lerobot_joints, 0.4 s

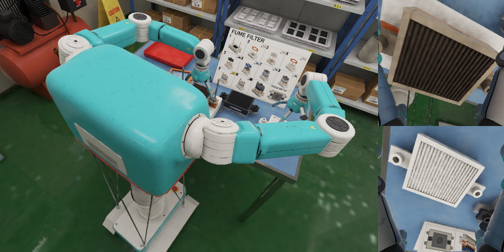R joints 67 66 -69 77 90 -81 -48, 529 -413 115, 1 1 -100, 28 96 1, 126, tips 0 -86 114, 86 0 114, 0 86 114, -87 0 114. L joints 83 23 -75 89 -96 87 70, 422 5 121, 0 0 -100, 98 -21 0, 126, tips 0 87 114, 87 0 114, 0 -87 114, -87 0 115. Torso joints 455. Base. Camera -266 -366 836, 53 31 -79, 57 -82 6
{"right_j1.pos": 67.5, "right_j2.pos": 65.9, "right_j3.pos": -68.8, "right_j4.pos": 77.5, "right_j5.pos": 90.0, "right_j6.pos": -81.5, "right_j7.pos": -48.4, "right_grip.pos": 100, "right_thumb_x.pos": 0.0, "right_thumb_y.pos": -86.4, "right_thumb_z.pos": 113.8, "right_index_x.pos": 86.5, "right_index_y.pos": 0.0, "right_index_z.pos": 114.3, "right_middle_x.pos": 0.0, "right_middle_y.pos": 86.4, "right_middle_z.pos": 114.4, "right_ring_x.pos": -86.6, "right_ring_y.pos": 0.0, "right_ring_z.pos": 114.4, "left_j1.pos": 83.1, "left_j2.pos": 22.5, "left_j3.pos": -75.2, "left_j4.pos": 89.4, "left_j5.pos": -95.9, "left_j6.pos": 86.5, "left_j7.pos": 70.5, "left_grip.pos": 100, "left_thumb_x.pos": 0.0, "left_thumb_y.pos": 86.7, "left_thumb_z.pos": 114.1, "left_index_x.pos": 86.7, "left_index_y.pos": 0.0, "left_index_z.pos": 114.5, "left_middle_x.pos": 0.0, "left_middle_y.pos": -86.7, "left_middle_z.pos": 114.2, "left_ring_x.pos": -87.0, "left_ring_y.pos": 0.0, "left_ring_z.pos": 114.6, "t1.pos": 454.9, "forward.pos": 0.0, "left.pos": 0.0, "turn_left.pos": 0.0}

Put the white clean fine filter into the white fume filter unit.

{"right_j1.pos": 67.5, "right_j2.pos": 65.9, "right_j3.pos": -68.8, "right_j4.pos": 77.5, "right_j5.pos": 90.0, "right_j6.pos": -81.4, "right_j7.pos": -48.4, "right_grip.pos": 100, "right_thumb_x.pos": 0.0, "right_thumb_y.pos": -86.3, "right_thumb_z.pos": 113.9, "right_index_x.pos": 87.0, "right_index_y.pos": 0.0, "right_index_z.pos": 114.3, "right_middle_x.pos": 0.0, "right_middle_y.pos": 87.1, "right_middle_z.pos": 113.7, "right_ring_x.pos": -86.1, "right_ring_y.pos": 0.0, "right_ring_z.pos": 114.5, "left_j1.pos": 81.3, "left_j2.pos": 21.2, "left_j3.pos": -77.3, "left_j4.pos": 87.9, "left_j5.pos": -98.3, "left_j6.pos": 84.7, "left_j7.pos": 71.6, "left_grip.pos": 100, "left_thumb_x.pos": 0.0, "left_thumb_y.pos": 75.7, "left_thumb_z.pos": 122.1, "left_index_x.pos": 73.7, "left_index_y.pos": 0.0, "left_index_z.pos": 122.5, "left_middle_x.pos": 0.0, "left_middle_y.pos": -74.7, "left_middle_z.pos": 122.2, "left_ring_x.pos": -72.0, "left_ring_y.pos": 0.0, "left_ring_z.pos": 123.6, "t1.pos": 454.9, "forward.pos": 0.1, "left.pos": 0.0, "turn_left.pos": 0.0}
